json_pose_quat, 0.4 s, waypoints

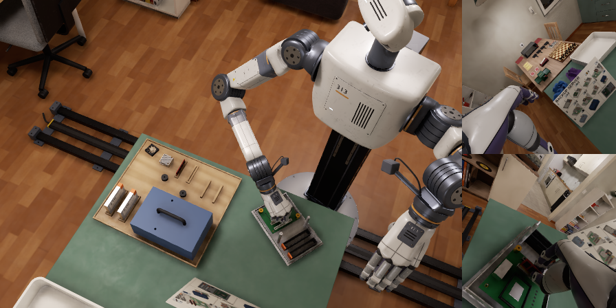R 347 -37 47, 6 11 -99, 24 96 12, 0, tips 19 41 123, 22 55 126, 8 52 124, -10 43 56, -22 42 51. L 522 259 603, 0 0 -100, -100 0 0, 96, tips 15 12 123, 21 -106 124, 4 -106 125, -13 -107 122, -28 -104 102. Base. Camera 954 171 1487, -42 -30 -86, -62 79 3
{"right": {"position": [0.347, -0.037, 0.047], "rotation": [0.022, 0.122, 0.991, 0.058], "gripper": 0.000, "thumb": [0.019, 0.041, 0.123], "index": [0.022, 0.055, 0.126], "middle": [0.008, 0.052, 0.124], "ring": [-0.010, 0.043, 0.056], "little": [-0.022, 0.042, 0.051]}, "left": {"position": [0.522, 0.259, 0.603], "rotation": [0.000, -0.707, 0.707, 0.000], "gripper": 0.096, "thumb": [0.015, 0.012, 0.123], "index": [0.021, -0.106, 0.124], "middle": [0.004, -0.106, 0.125], "ring": [-0.013, -0.107, 0.122], "little": [-0.028, -0.104, 0.102]}, "base": [0.000, 0.000, 0.000]}

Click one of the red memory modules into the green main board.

{"right": {"position": [0.346, -0.038, 0.034], "rotation": [0.022, 0.121, 0.991, 0.057], "thumb": [0.019, 0.071, 0.107], "index": [0.020, 0.037, 0.117], "middle": [0.005, 0.040, 0.117], "ring": [-0.011, 0.042, 0.057], "little": [-0.021, 0.041, 0.051]}}
